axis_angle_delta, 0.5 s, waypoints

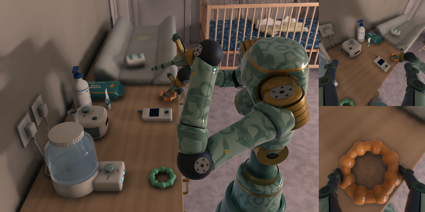R 343 -371 884, 41 -44 -80, -73 -69 0, 73, tips 0 -47 97, 0 37 98. L 336 39 1240, 55 -71 -44, -75 -65 10, 83, tips 0 50 96, 0 -49 97. Camera 323 810 1602, 5 -83 -55, -100 -3 -3

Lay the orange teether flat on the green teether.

right position: 1.1 4.9 7.8; rotation: 0.00 -0.01 1.00 10.3; gripper: 5.8; thumb: 0.0 1.6 0.3; index: 0.0 -2.1 -0.1
left position: 0.0 0.0 0.0; rotation: -0.31 -0.95 0.04 0.1
